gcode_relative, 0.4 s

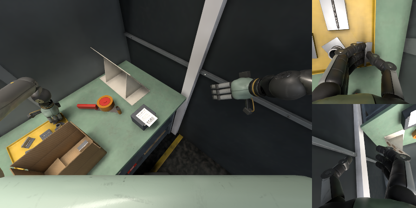R 496 -294 329, 61 24 -75, -33 94 4, 59, tips 0 -40 145, 23 37 146, 0 37 146, -23 38 146. L 510 657 34, -4 32 -95, 73 65 19, 1, tips 0 13 144, 23 -4 146, 0 -5 146, -23 -6 146. Base. Head 0 55. Camera 126 1 746, 57 0 -82, 0 -100 0

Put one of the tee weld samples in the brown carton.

T1 G91 G1 X0.2 Y0.3 Z0.0 A0.0 B0.0 C0.0 S58.9
T2 G91 G1 X-5.6 Y-3.1 Z46.5 A-0.6 B-0.4 C0.5 S0.0
T2 M100 (thumb) 0.0 -9.6 -6.1
T2 M100 (index) 0.0 6.8 -2.8
T2 M100 (middle) 0.0 6.8 -3.8
T2 M100 (ring) 0.0 6.2 -3.0
